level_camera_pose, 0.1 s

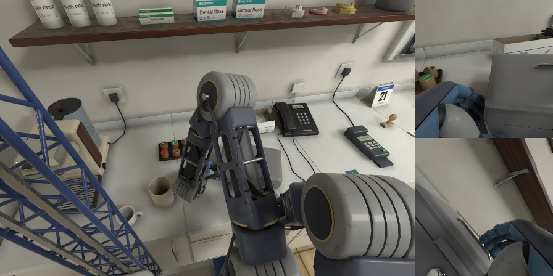R 177 604 419, 3 75 66, 3 -66 75, 56, tips 12 4 104, 17 73 105, 3 73 105, -10 73 102. L 43 651 457, 68 71 20, 29 0 -96, 37, tips 12 -15 104, 17 -67 105, 4 -63 105, -10 -61 102. Camera 686, 0 70 71, 100 0 0
R544651355503575566503434575056t500500500i500500500m500500500r500500500 L511663364568571520529500404037t500500500i500500500m500500500r500500500

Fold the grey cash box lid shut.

R544653353503575566503434575052t499504500i500499500 L511662364568570520528500404022t502493499i500504500
